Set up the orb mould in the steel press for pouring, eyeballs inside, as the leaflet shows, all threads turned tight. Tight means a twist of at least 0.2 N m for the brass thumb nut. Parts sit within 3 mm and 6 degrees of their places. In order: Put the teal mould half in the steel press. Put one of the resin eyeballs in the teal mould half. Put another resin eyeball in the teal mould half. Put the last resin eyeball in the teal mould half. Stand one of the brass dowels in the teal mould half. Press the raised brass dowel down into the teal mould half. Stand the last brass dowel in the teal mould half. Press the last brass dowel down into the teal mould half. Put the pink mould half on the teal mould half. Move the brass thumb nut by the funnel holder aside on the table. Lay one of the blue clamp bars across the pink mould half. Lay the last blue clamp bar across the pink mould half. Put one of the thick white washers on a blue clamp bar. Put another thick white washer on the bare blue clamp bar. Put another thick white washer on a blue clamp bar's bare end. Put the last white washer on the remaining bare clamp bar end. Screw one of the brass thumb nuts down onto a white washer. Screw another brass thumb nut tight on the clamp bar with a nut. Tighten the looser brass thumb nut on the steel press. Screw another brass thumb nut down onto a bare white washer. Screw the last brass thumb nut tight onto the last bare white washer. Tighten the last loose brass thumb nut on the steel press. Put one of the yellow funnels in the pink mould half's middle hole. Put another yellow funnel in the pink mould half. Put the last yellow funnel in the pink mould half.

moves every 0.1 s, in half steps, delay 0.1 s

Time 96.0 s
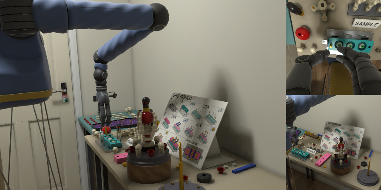C509 R443599658501600500538499407020t500478676i515521678m485520678e514467595

hold
hold
hold
hold
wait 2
R506500501
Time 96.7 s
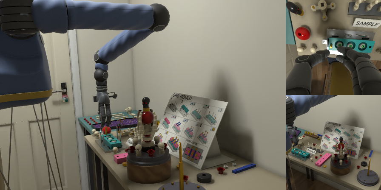C509 R443600658500600500538500407020t500478676i515521678m485520678e515468594

R512502498
R515504496
R513508496
R506508499
R500508502
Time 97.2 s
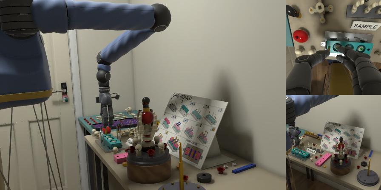C509 R447601658500600500538500407020t500478676i515521678m485520678e516469591

R498506502
R498506502
R498506502
R498508500e500504500
R498512500t500499501e500502502
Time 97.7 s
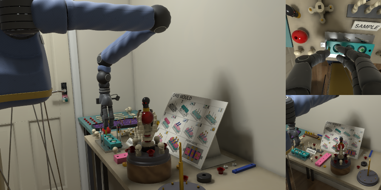C509 R447603658500600500538500407019t500479676i515521678m485520678e516470592

R496514499e497510504
R496516499t500497502
R498520500t500496503
R498522500t500494503
R496520499t500493503
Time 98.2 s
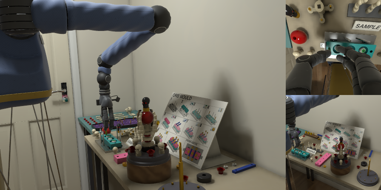C509 R447605658500600501538501407016t500482675i515521678m485520678e516470592

R496520497t500492503
R496522497t500492504
R496522497t500492504
R496522497
R498522498
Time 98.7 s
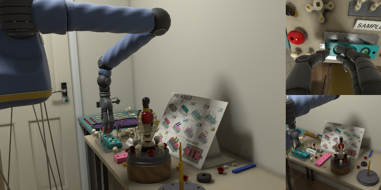C509 R447608658500600501538501407021t500477677i515521678m485520678e516473592

R498522498
R498522498
hold
hold
R499508496
R499492496t500493503
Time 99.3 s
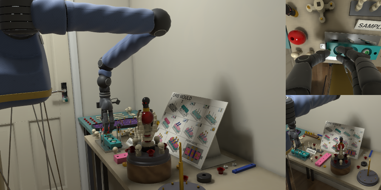C509 R447608658499600502538502407019t500479676i515521678m485520678e516473591

R500468502494496497500
R506446511496490497500
R528448529498486498500t500503499
R552466542498484498500t500505498
R575484552496480497500t500505498e497470504
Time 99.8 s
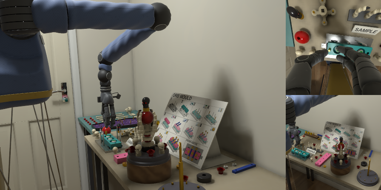C509 R450600661501600500543500410025t500473679i515521678m485520678e516466592

R590496557498478498500e497472504
R596502559499476496500e497482506
R596504557501476496500e495490509
R595508553501476496500e495494509
R597504552501476496500
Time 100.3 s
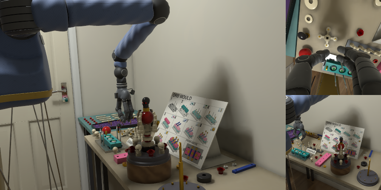C509 R473599675503600498561497421021t500477677i515521678m485520678e515460594

R597506552501476496500
R595506551501476496500
R597506552501476496500
R595504551501478496500
R596504549501478494500
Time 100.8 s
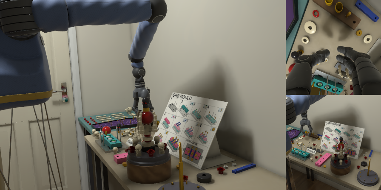C509 R500600688505600498577495436021t500477677i515521678m485520678e512458599

R588506544501478494500
R575506538503480496500
R560506532503484496500
R539506520
R522504512500496498500
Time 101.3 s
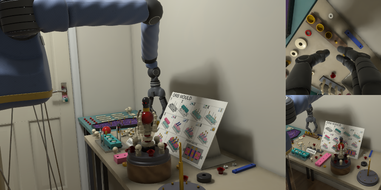C509 R524602700507600500587493452021t500477677i515521678m485520678e508460607

R507502505500498498500
hold
hold
R498498500
hold
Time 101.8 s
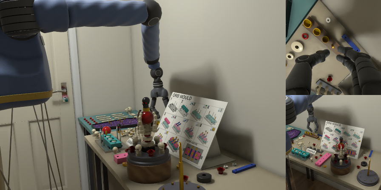C509 R526603701508600500588493453021t500477677i515521678m485520678e507461608

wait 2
R498506502
R500516502
R500526502
R500532500
R498532500
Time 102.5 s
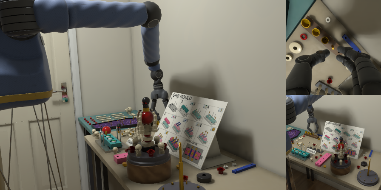C509 R526607701508600500588493453021t500477677i515521678m485520678e506465609

R498526500
R498514502
R498506502
R498502500
R498500500
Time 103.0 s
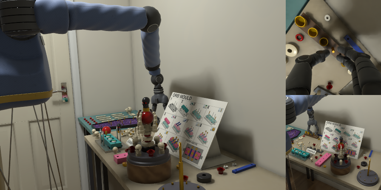C509 R526613701508600500588493453021t500477677i515521678m485520678e506468610

Rt500505500i500496500m500496500
Rt500506500i500495500m500495500
Ri500495500m500495500
Rt500506500i500495500m500495500
Rt500506500i500495500m500495500
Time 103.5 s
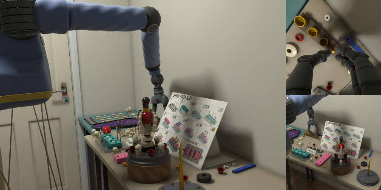C509 R526613701508600500588493453011t500483677i515517678m485516678e506468610

Rt500506500i500495500m500495500
Rt500506500i500495500m500495500
Rt500500499i500500499m500495500
Rt500503498i500497498m500498499
Rt500505497i500495497m500498498
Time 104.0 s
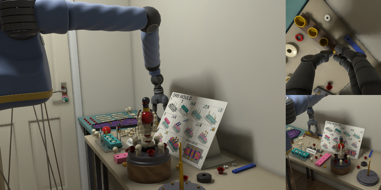C509 R526613701508600500588493453001t500488678i515513679m485509678e506468610

hold
hold
Ri500495499
hold
hold
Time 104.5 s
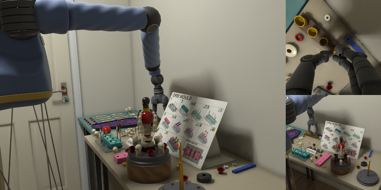C509 R526613701508600500588493453000t500489676i515513678m485507676e506468610

R498496500
hold
hold
hold
R496494499
R496490499
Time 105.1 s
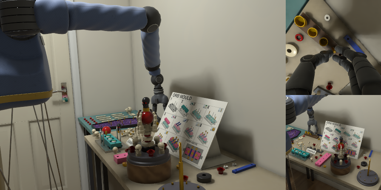C509 R526613701508600500588493453000t500489676i515513678m485507676e506468610

R498486500
R498482502
R498478502
R498476502
R498480500
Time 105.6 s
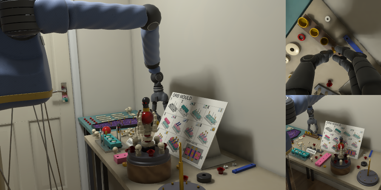C509 R526609701508600500588493453000t500489676i515513678m485507676e506466609

R498486500
R498492500
hold
Rt500504499i500494498
hold
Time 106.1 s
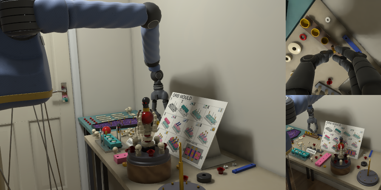C509 R526607701508600500588493453000t500489676i515513678m485507676e507464609

R498494500t500507497i500492496m500498499
R496484499t500517492i500484493m500490496
R495470495500502500500t500528484i500475488m500482491
R482454483500508498500t500531481i500472485m500480489
R469446467500512498500i500471485
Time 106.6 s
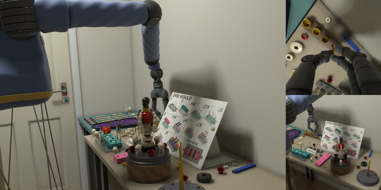C509 R526603701508600500587493451000t500492675i515513678m485502674e507461608

R448448445500516498500t500526484i500472486m500485492
R437456425498518498500t500521489i500476489m500489495
R428468418498518498500t500523487i500474487m500488494e524468447
R426474418498520498500t500527484i500471485m500485492e522474449
R422480417498520498500t500528483i500470485m500484491e519482454
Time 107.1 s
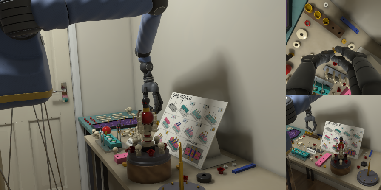C509 R509591681512599499577490437000t500492675i515513678m485501674e515448591

R422484417498520500500
R422486415498520500500
R422488413496520497500
R422492415496520497500
R420496415496520499500e507500479
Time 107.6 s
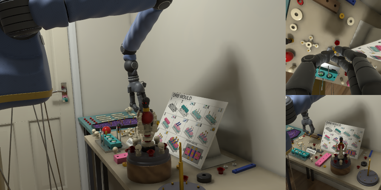C509 R491588661514599497566488426000t500492675i515513678m485501674e518446582

R422500415496520499500e507502483
R422502415496520497500e506508489
R422508417496520497500e505516495
R422516417496520497500e504522501
R423522419496520499500e503528505
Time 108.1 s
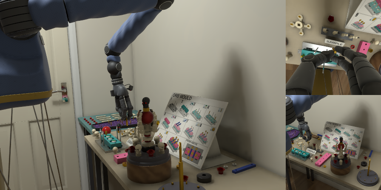C509 R471589638516599493551486415000t500492675i515513678m485501674e520447578

R431528425496518499500e500534512
R445538439496516497500
R460542459498512498500t500526485i500471485m500486492
R477534478498508500500t500523488i500473487m500488494
R489522492498504500500t500518491i500477489m500492496
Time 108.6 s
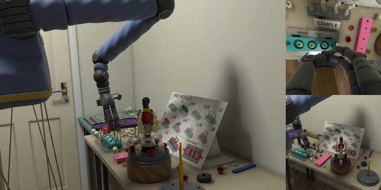C509 R457599622516598490538485409000t500492675i515513678m485501674e519456583

R494512497t500512494i500481492m500496498
Rt500511495i500483493m500498499
R498498502
hold
hold
